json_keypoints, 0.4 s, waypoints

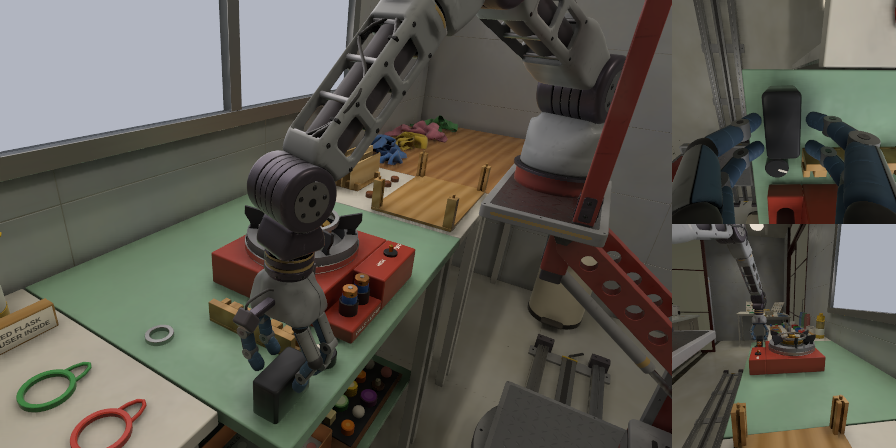R 453 635 56, 1 0 -100, 100 3 1, 49, tips 19 -32 146, 18 32 147, -18 33 147, -18 -32 147. Base. Camera 184 1005 486, 44 -79 -43, -86 -51 6
{"arm": {"points": [451.6, 635.1, 175.9, 418.4, 633.9, 55.6, 487.2, 635.9, 56.3], "thumb": [18.8, -32.3, 146.4], "index": [18.4, 32.5, 146.5], "middle": [-18.4, 32.7, 146.6], "ring": [-18.4, -32.5, 147.0]}, "base": [0.0, 0.0, 0.000]}

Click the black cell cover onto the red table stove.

{"arm": {"points": [451.7, 635.1, 176.0, 432.5, 634.3, 55.8, 473.2, 635.5, 56.2], "thumb": [18.8, -2.6, 137.7], "index": [18.4, -7.6, 131.8], "middle": [-18.4, -7.7, 131.9], "ring": [-18.4, 8.0, 131.2]}, "base": [0.0, -0.1, 0.000]}
